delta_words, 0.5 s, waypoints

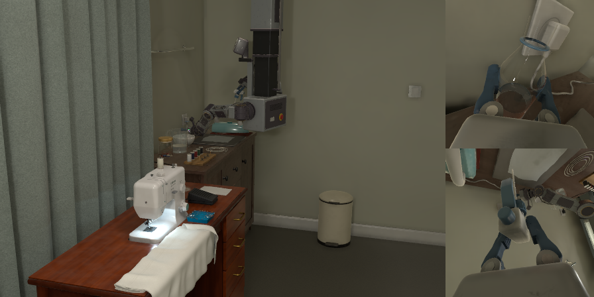R 107 448 3807, -63 72 -29, 42 0 -91, 20. L -259 705 3716, -64 7 76, 76 0 65, 62. Base. Camera 776, 0 22 97, 100 0 0

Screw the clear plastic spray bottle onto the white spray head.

R right 0 close 20 L right 0 ccw 1 close 10 B500500500
